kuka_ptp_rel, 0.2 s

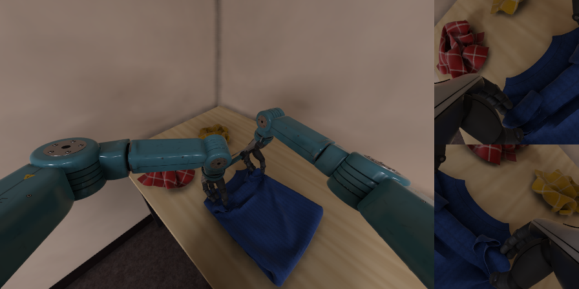R joints 79 13 -66 45 65 -81 -14, 604 -160 848, -35 -33 -88, 64 60 -48, 36, tips 15 22 124, 21 72 126, 4 72 126. L joints 87 10 -96 85 72 -86 120, 470 -9 849, -35 -33 -88, -64 -60 48, 36, tips 15 -21 124, 21 -72 125, 4 -72 125. Torso joints 279. Base. Head 0 40. Camera 164 0 1344, 77 0 -64, 0 -100 0

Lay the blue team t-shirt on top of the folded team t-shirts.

R: PTP_REL {A1 -0.10, A2 1.06, A3 0.33, A4 2.17, A5 0.03, A6 -0.31, A7 0.87}
L: PTP_REL {A1 0.45, A2 -0.22, A3 0.09, A4 0.56, A5 -0.11, A6 -0.71, A7 0.70}
L: GRIP(35.8)
